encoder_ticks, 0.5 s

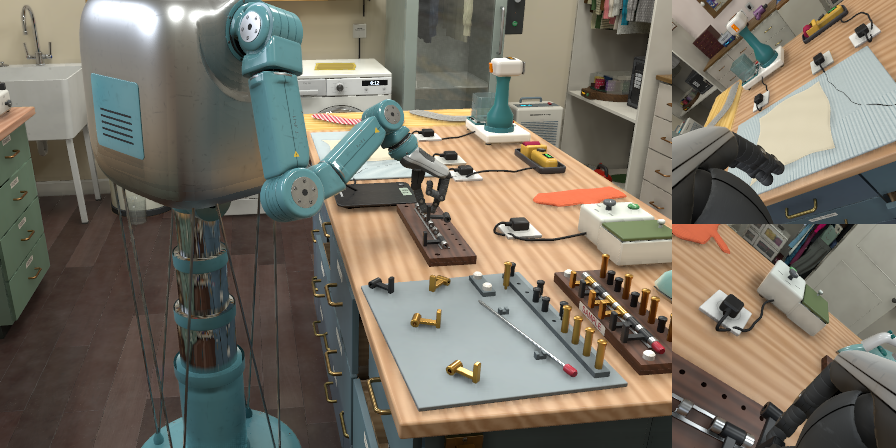R joints -16 20 14 132 -5 -92 49, 311 -419 114, 0 0 -100, 61 -79 0, 0, tips 15 36 124, 16 54 126, 7 45 63. L joints 94 71 -106 111 -116 44 -143, 479 324 221, 0 0 -100, -97 25 0, 96, tips 15 12 123, 21 -106 124, 4 -106 125. Torso joints 467. Base. Camera -827 -1228 632, 67 64 -37, 69 -72 0
1867,2279,2203,3546,1996,996,2606,0,15,36,124,16,54,126,7,45,63,3116,2856,841,3307,724,2552,416,96,15,12,123,21,-106,124,4,-106,125,467,0,0,2048

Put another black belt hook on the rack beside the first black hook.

1871,2283,2118,3479,2006,1119,2557,0,16,50,119,19,40,121,7,45,62,3116,2856,841,3307,724,2552,416,96,15,12,123,21,-106,124,4,-106,125,467,0,0,2048
